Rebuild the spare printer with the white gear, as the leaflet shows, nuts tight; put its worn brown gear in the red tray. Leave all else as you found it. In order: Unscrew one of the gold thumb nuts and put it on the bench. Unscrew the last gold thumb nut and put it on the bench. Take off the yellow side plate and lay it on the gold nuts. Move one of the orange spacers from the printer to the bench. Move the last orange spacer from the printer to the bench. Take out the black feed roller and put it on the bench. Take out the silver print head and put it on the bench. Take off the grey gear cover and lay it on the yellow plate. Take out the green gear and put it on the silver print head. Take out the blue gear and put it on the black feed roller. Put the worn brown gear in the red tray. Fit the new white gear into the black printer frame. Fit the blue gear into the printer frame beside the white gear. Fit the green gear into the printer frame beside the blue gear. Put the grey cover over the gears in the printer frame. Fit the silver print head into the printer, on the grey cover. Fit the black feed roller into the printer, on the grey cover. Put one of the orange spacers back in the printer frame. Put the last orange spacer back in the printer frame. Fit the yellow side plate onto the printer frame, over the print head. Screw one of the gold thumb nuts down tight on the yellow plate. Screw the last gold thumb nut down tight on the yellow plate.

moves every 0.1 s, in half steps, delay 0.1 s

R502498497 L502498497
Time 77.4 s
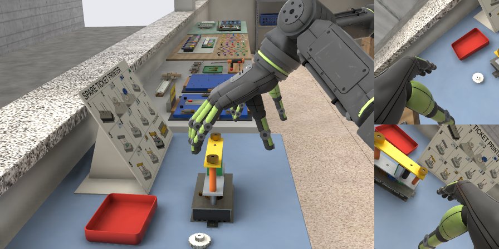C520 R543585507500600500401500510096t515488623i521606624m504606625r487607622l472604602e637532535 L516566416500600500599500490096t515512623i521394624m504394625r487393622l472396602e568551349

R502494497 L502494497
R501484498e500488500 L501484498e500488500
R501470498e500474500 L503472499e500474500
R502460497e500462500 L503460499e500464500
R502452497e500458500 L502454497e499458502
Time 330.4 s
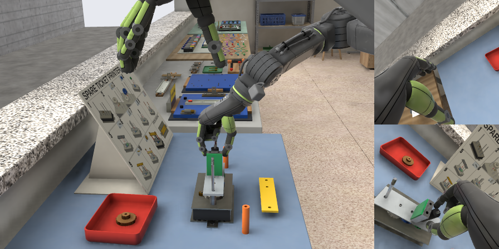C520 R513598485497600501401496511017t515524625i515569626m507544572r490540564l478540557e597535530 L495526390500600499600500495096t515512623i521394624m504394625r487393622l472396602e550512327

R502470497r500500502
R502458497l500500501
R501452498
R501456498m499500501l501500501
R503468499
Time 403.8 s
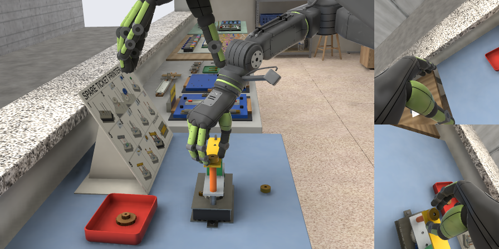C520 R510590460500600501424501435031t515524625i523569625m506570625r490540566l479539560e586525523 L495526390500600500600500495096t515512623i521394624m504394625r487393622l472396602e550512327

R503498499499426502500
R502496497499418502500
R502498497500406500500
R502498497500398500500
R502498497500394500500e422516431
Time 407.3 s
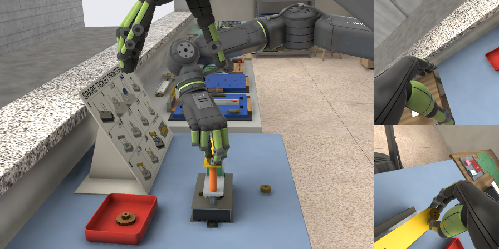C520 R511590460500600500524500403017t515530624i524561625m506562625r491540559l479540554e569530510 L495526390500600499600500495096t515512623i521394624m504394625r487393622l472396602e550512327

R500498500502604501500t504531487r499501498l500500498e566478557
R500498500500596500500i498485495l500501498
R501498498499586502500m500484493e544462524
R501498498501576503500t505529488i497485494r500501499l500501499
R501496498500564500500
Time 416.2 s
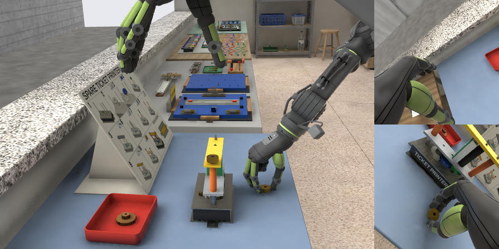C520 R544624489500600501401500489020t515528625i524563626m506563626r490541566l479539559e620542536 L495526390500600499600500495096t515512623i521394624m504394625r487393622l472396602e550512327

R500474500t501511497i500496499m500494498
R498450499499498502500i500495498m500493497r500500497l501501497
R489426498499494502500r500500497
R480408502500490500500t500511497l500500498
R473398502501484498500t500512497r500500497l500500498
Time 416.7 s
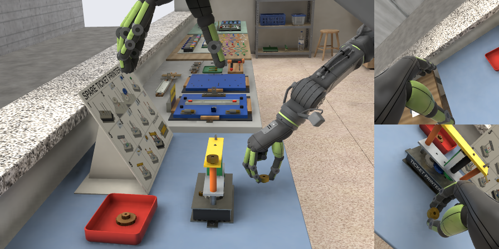C520 R542615489499600500401499488018t515530624i524563625m507563626r490541561l479540555e625542536 L495526391500600499600500495096t515512623i521394624m504394625r487393622l472396602e550512327

R469398505501480498500t501514496i499495499m499492497l500500498
R466400505500470500500t501515496r500501497l500501498
R465406504500458500500l500501498
R470430503500442500500i499494498
R477458500500428500500m500491497r499501499l500501499e455486496 Le499502502
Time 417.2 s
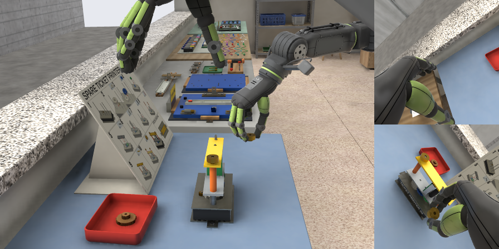C520 R533586491500600501409500458018t516530624i524564625m506563625r491541557l479541552e621538536 L495526390500600499600500495096t515512623i521394624m504394625r487393622l472396602e550512327

R477474500499418502500e441486492
R478484501498412499500e426484487
R477482503499408502500r500501499e415486481
R477488500499400502500
R477490500499392502500
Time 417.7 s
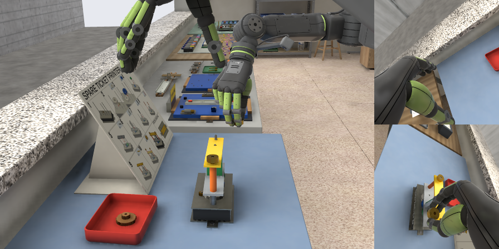C520 R527580492500600500460500408018t515530625i524563625m506563626r490542557l478541551e606535533 L495526391500600499600500495096t515512623i521394624m504394625r487393622l472396602e550512327

R477494500500386500500
R476496501500388500500e381488427
R480496502500406500500e405484430
R487496502500428500500e432492442
R492498502502440501500e446496450
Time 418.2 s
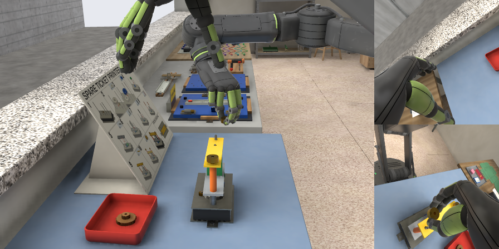C520 R519579492500600497560498420018t515530625i524563625m506563626r490543556l478541551e573532515 L494526390500600499600500495096t515512623i521394624m504394625r487393622l472396602e550512327

R492502502503442499500t500510497i499497499m500493497e449482445
R488504500503440499500e453458436
R487504499502440501500t500511497i499496499e456448431
R487502502500438500500t500512497e462460432
R490510501500444500500t500513497m499492497e470484449
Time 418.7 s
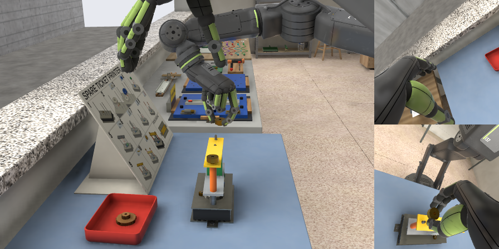C520 R516581493501600499594498465019t515530624i524563625m507563626r490543556l478541551e562522499 L495526390500600499600500495096t515512623i521394624m504394625r487393622l472396602e550512327

R493524500500456500500t500514496i499495499e480510471
R497526501500472500500t500515496e488522488
R502512501i499494498m500491496
R503500499502498501500
R504496498
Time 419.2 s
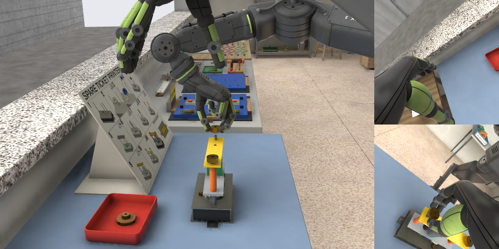C520 R514585493502600499600498493018t515530625i523563625m506563626r490543556l478541551e560524496 L495526390500600499600500495096t515512623i521394624m504394625r487393622l472396602e550512327

hold
R504498498
R504502498498500499500
R503506499496500500500
R503508499494502501500
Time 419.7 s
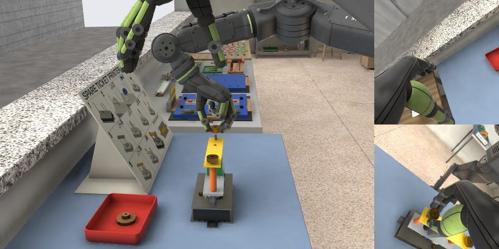C520 R514586493502600498600498493018t515530625i523563625m506563625r490543556l478541551e559525496 L495526390500600499600500495096t515512623i521394624m504394625r487393622l472396602e550512327

R504508498e495518504
R504506498
hold
hold
hold
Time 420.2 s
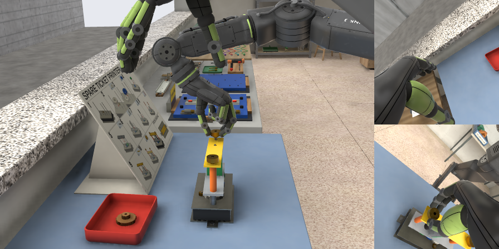C520 R514588493502600496600498493018t515530625i523563625m506563625r490543556l478541551e560527497 L495526390500600499600500495096t515512623i521394624m504394625r487393622l472396602e550512327

hold
hold
R505496496
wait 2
R506502499t500513496i500497499m499492497
R506506499
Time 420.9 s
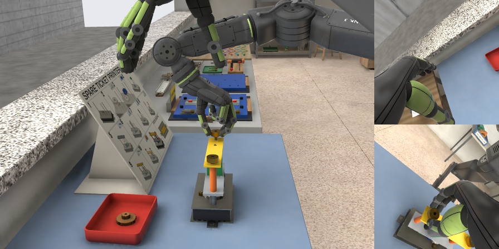C520 R514588493501600496600498493018t515530625i523563625m506563625r490543556l478541551e560526498 L495526390500600499600500495096t515512623i521394624m504394625r487393622l472396602e550512327

R504504498t500511497i500498500m500494498
Rt500513496m500493497
Rt501514496i499497499
Rt501515496i499496499m500492497
Rt501518494i499495498m500491496
R504498498502510501500t501521493i499494498m500490495
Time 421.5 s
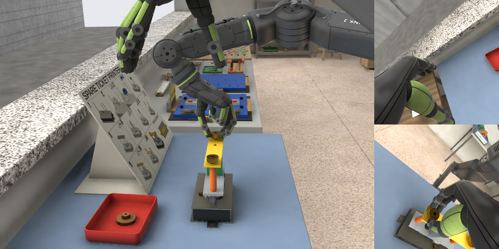C520 R514589493501600496600498493018t515529624i524563625m506562625r490543556l478541551e560527498 L495526390500600499600500495096t515512623i521394624m504394625r487393622l472396602e550512327

R505498496503526502500i499493498
R505498496503550502500m499489495
R505498496502574501500i499494498
R505498496502596501500
R505498496500608500500
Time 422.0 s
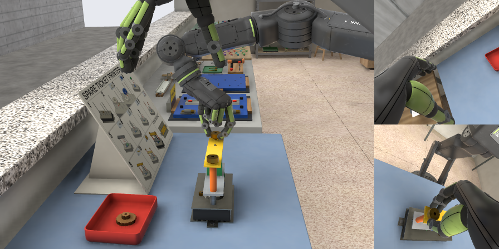C520 R514589493499600499581500441017t514530624i524562624m506562625r490543556l478541551e565529505 L495526391500600499600500495096t515512623i521394624m504394625r487393622l472396602e550512327

R505498496500614500500
R504496498500616500500
R502496497500616500500
R502496497500614500500
R502496497499610502500e591496551
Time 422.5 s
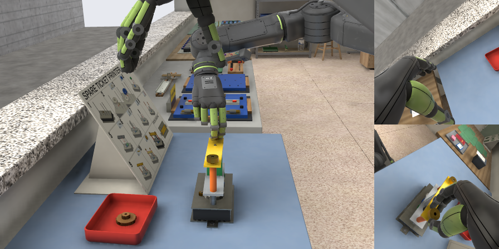C520 R514589493500600501487501401017t514530624i524562624m506563625r490543556l478541551e587530525 L495526391500600499600500495096t515512623i521394624m504394625r487393622l472396602e550512327

R503498499499604502500
R501496498499592502500t504521494
R501496498499578502500e549490516
R501496498501570503500
R502496497502566501500t502515495i499496499m500490496e522496506
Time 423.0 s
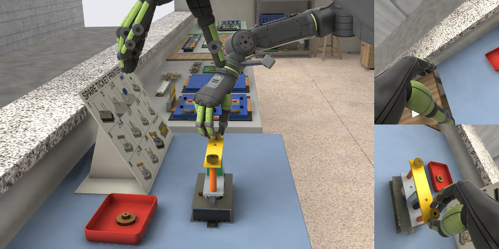C520 R514589493499600501418500442017t515531625i524563625m506563625r490543556l478541551e604527531 L495526390500600499600500495096t515512623i521394624m504394625r487393622l472396602e550512327

R502498497500568500500t501514496m500491497e513510506
R502498497500568500500e509516505
R504496498500568500500t501517495i499494499m500490496e494522501
R503498499500576500500t502519494i499493498m500488495e480522497
R501498498500586500500i499492498
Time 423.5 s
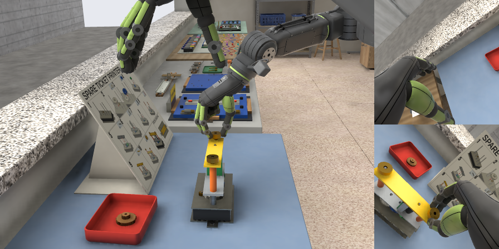C520 R514589493500600501400500505018t515531624i524563625m507563626r490543556l478541551e604532532 L495526391500600499600500495096t515512623i521394624m504394625r487393622l472396602e550512327

R501498498500592500500
R501498498500602500500t502518494i499493498m499488495
R503498499500612500500
R503498499501616498500t502520494m499487495e405482444
R503498499501616498500m499488495
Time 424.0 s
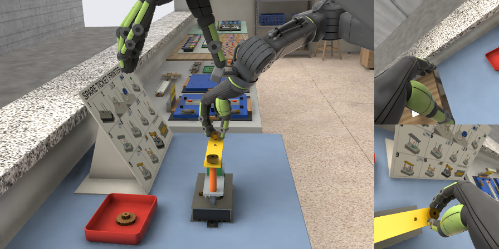C520 R514589493500600500449500586017t516530625i524563625m507563625r490543556l478541551e584528522 L495526390500600499600500495096t515512623i521394624m504394625r487393622l472396602e550512327

R503498499503616499500t501518494i499494498m499489495e418494435
R504498500500614500500t501520493i499493498m499488495e427482432
R504498500500614500500t501518494i499494498m499489496e441478436
R506498499501614498500t501520493m500489495e448480435
R506498499501614498500e456492442
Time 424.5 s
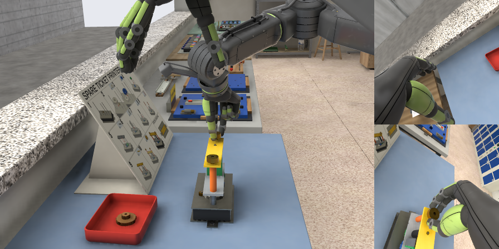C520 R514589493500600499552500585017t516530625i524562625m506562625r490543556l478541551e566524505 L495526390500600499600500495096t515512623i521394624m504394625r487393622l472396602e550512327

R506496499502602501500t501521493e467504459
R506498499500570500500e478486463
R506498499500542500500e485460456
R504496500499522502500
hold
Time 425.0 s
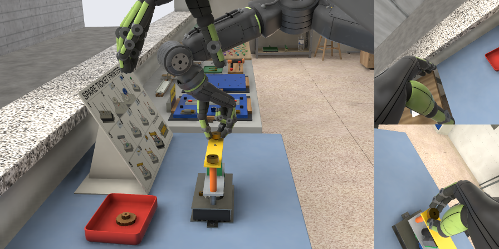C520 R514589493500600500591500540017t515530625i524562625m507562625r490543556l478541551e561518495 L495526390500600499600500495096t515512623i521394624m504394625r487393622l472396602e550512327

hold
R506496499500498500500t501520494m499490496
R506498499500494500500t501510497i499497499m499495498
R506498499500488500500t500499500i500501500m500501500e499494494
R506498499500470500500t500498500i500503500m501502500
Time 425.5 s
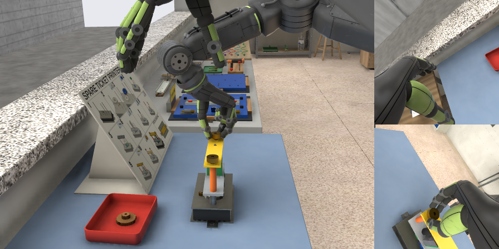C520 R514589493500600500590500543019t516528625i524562625m506562625r490543556l478541551e561518495 L495526391500600499600500495096t515512623i521394624m504394625r487393622l472396602e550512327

R506498499500448500500t500496500i500505500m501505500
R504498500500422500500t499495499i500507500m500507500r500499502l500499502
R503498499500400500500i500504500r500497503l501497503e530486535
R501498498500392500500t499498500i500502501r500498506l500498505e538504554
R500498500500392500500r500499504l500499503e548516567
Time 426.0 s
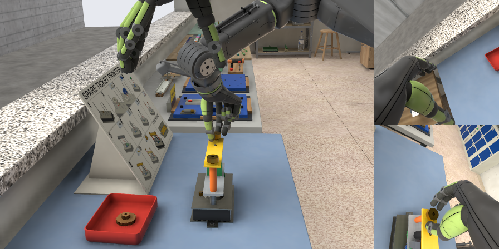C520 R515590493501600500535500594032t515523624i524569625m506570625r490540560l479539554e568514503 L495526390500600500600500495096t515512623i521394624m504394625r487393622l472396602e550512327

R500498500497392501500t500501500i499501500r500500503l500500502e555524571
R501498498497392501500r500500502l501500502e564534575
R501496498500392500500r500500502
R501496498502392501500r500500502e580534565
R501496498501392503500r500500502l500500502e586546562
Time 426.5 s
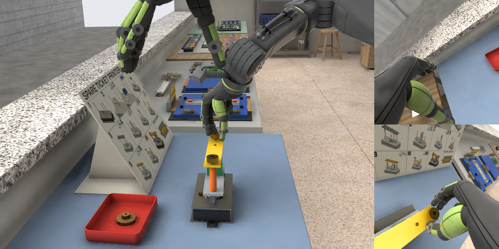C520 R514589493501600500446500584031t515524624i523570625m506570625r490540563l479539557e582520519 L495526391500600499600500495096t515512623i521394624m504394625r487393622l472396602e550512327

R503498499499392502500r500500502
R503498499500400500500
R501498498500410500500r500500501
R500498500500418500500
R501498498498424499500
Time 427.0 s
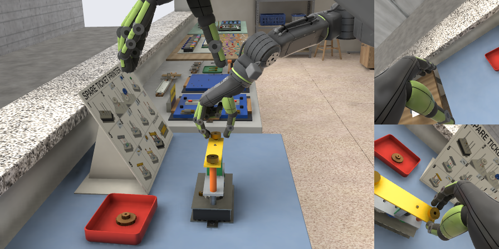C520 R514589493500600501400500498031t515524624i523570625m506570625r490540566l478539559e604531532 L495526391500600499600500495096t515512623i521394624m504394625r487393622l472396602e550512327

R501498498497428501500
R500498500499430502500
R502498501502428501500
R502498497502426501500e475516494
R502496497500422500500
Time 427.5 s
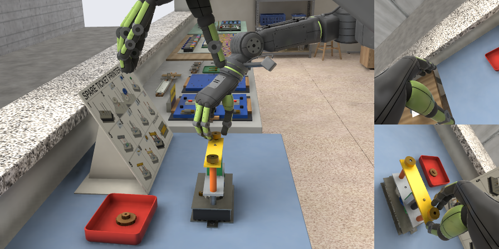C520 R514589494500600501419500441031t515524624i523570625m506570625r490540566l478539559e604533532 L495526390500600499600500495096t515512623i521394624m504394625r487393622l472396602e550512327

R504498498498414499500
R502496497500406500500
R502498497500398500500
R502498497499392502500
R502498497499390502500
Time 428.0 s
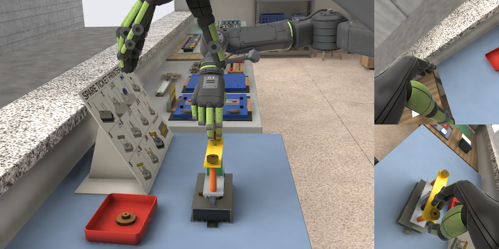C520 R514589493499600500494500400031t515524624i523570625m506570625r490540566l478539559e589536526 L495526391500600499600500495096t515512623i521394624m504394625r487393622l472396602e550512327

R502498497502390501500e404500427
R502498497503390499500
R504496498503392499500
R504496498503398499500e445478433
R504496500504404500500e457456443
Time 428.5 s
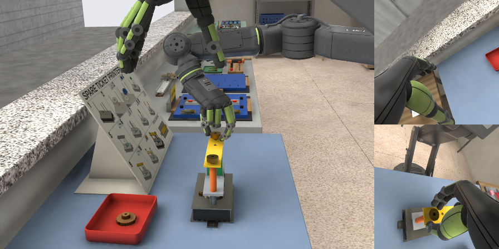C520 R514590493499600498582499443031t515524624i523570625m506570625r490540566l478539559e567537508 L495526390500600500600500495096t515512623i521394624m504394625r487393622l472396602e550512327

R502494501503422502500e476458459
R504496500500446500500
R503496499500470500500
hold
hold
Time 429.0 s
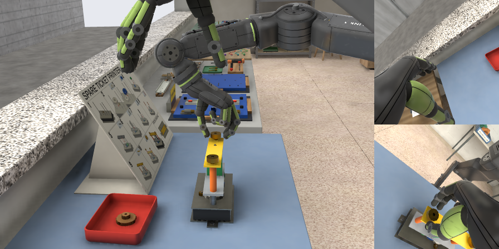C520 R514589493500600499600500493031t515524624i523570625m506570625r490540566l478539559e561530500 L495526390500600499600500495096t515512623i521394624m504394625r487393622l472396602e550512327

hold
R504498498502504501500t500503500i500498500m500497500
Rt500504500i500497500m500495500
R503498499500506500500t500504500i500497500
R501498498500506500500t500504500i500497500m500495500
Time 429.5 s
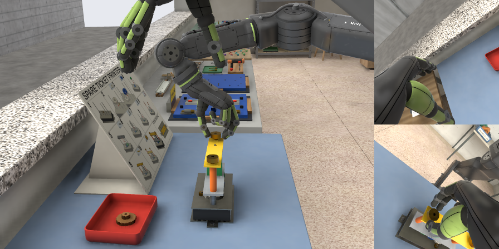C520 R514589493499600499600501491026t515526624i523568625m506567625r490540566l478539559e561530501 L495526390500600499600500495096t515512623i521394624m504394625r487393622l472396602e550512327

R501498498500506500500t500499500i500497500m500495500
R504498498500508500500t500498500i500497500m500495500
R504498498500516500500i500497500m500498500
R503498499500528500500i500497500m500501500e497502498
R503498499500550500500i500497500
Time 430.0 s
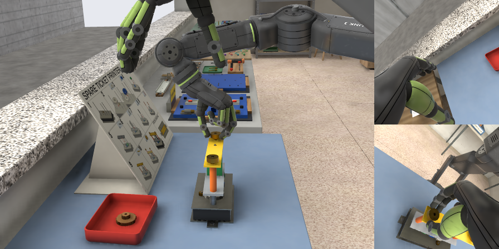C520 R514589493500600499598500480023t515525624i523563625m506562626r490540566l478539559e561530501 L495526390500600499600500495096t515512623i521394624m504394625r487393622l472396602e550512327

R501496498502572501500t500501500i500501500m500499499
R503498499500592500500t501508498i500498499m500495498r500500499e529508541
R503498499500606500500t501516496i499495498m499491497r500500497l501500498
R503496499502612501500t502520494i499491497m499489496e568494570
R503496499499614502500t502517495r500500497l501501497
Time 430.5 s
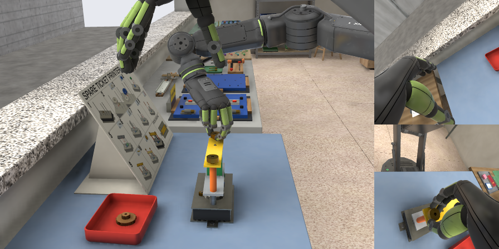C520 R514590493500600500553500415018t514529623i524563625m506562625r490540564l479539558e569531510 L495526390500600500600500495096t515512623i521394624m504394625r487393622l472396602e550512327

R503496499499614502500i499491498m500489496r500500497
R503496499499612502500l501500498
R503496499501604503500r500500497l500500498
R503496499502598501500l500500498
R503496499500588500500
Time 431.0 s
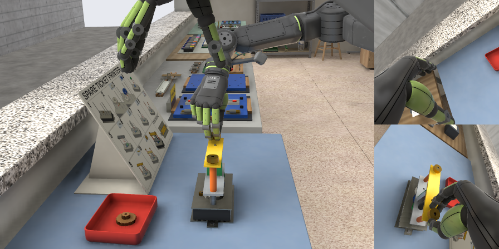C520 R514590493500600500446500416017t514530623i524562625m507562626r490540560l479540554e597531530 L495526390500600500600500495096t515512623i521394624m504394625r487393622l472396602e550512327

R503496499501576503500t503516495i498491497m499489495r500501497l500501498
R503496499502570501500e528488508
R504496498502568501500
R504496498502568501500r499501499l500501498e511512505
R504496498502568501500e501526503
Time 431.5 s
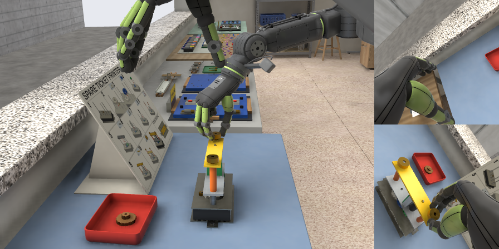C520 R514590493500600500407500463017t515529624i524562625m506561625r490541557l479541552e605529532 L495526390500600499600500495096t515512623i521394624m504394625r487393622l472396602e550512327

R503496499502570501500
R503496499503576499500r500501499
R504496498503582499500
R504496498503592499500
R504496498503602499500
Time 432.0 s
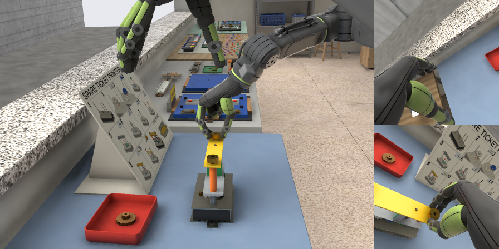C520 R514590493500600499406500534017t516530623i524562625m506561625r490542556l478541551e601531531 L495526390500600499600500495096t515512623i521394624m504394625r487393622l472396602e550512327

R504496498503610499500e406476450
R504496498503614499500
R504496498503614499500e411490438
R504496498501614498500t500514496i498492497m500492496r500501500
R504498498501612498500t500512497i498493498m500493497e431494437
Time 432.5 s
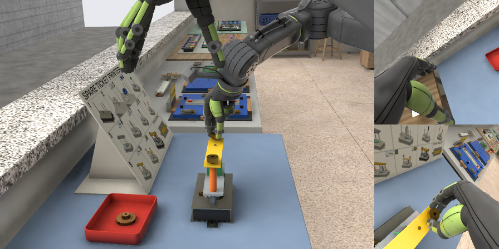C520 R514590493499600500483500599017t516529624i524562625m506561625r490542556l478541551e579527518 L495526390500600499600500495096t515512623i521394624m504394625r487393622l472396602e550512327

R504498498501612498500t500514496i498492497m500492496e440478433
R504496498502612501500t501516495m499491496e448478435
R504496498502612501500t501518495i499491497e458494446
R504496498500598500500e468500457
R505498496498568499500e477478458
